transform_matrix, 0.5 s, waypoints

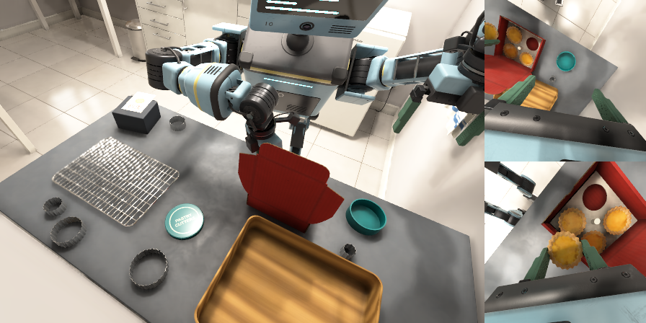R 497 -13 100, -11 19 -98, 75 66 5, 61. L 538 293 329, 0 0 -100, 0 100 0, 110. Base. Camera 981 3 628, -65 -12 -75, -24 97 6
right matrix: -0.655 0.748 -0.105 0.497 0.726 0.662 0.185 -0.013 0.208 0.045 -0.977 0.100; gripper: 0.061
left matrix: -1.000 0.000 0.001 0.538 0.000 1.000 0.000 0.293 -0.001 0.000 -1.000 0.329; gripper: 0.110
base: 0.000 0.000 0.000

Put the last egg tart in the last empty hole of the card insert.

right matrix: -0.505 0.857 -0.103 0.508 0.834 0.515 0.199 0.108 0.224 0.015 -0.975 0.098; gripper: 0.060
left matrix: -1.000 0.000 0.001 0.539 0.000 1.000 -0.001 0.293 -0.001 -0.001 -1.000 0.329
